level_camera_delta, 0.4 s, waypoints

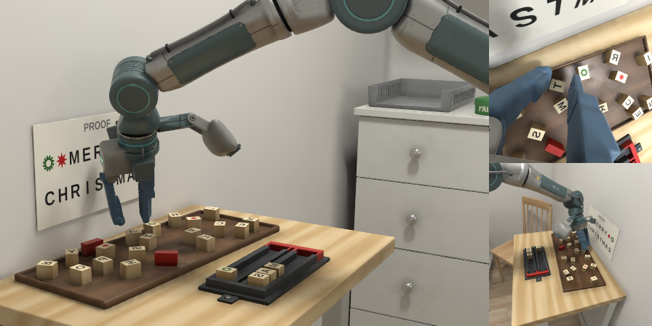R -175 337 1211, -3 92 39, 93 -11 34, 30. Camera 394, 0 20 98, 100 -1 0

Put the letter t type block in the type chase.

R499503499500500500500
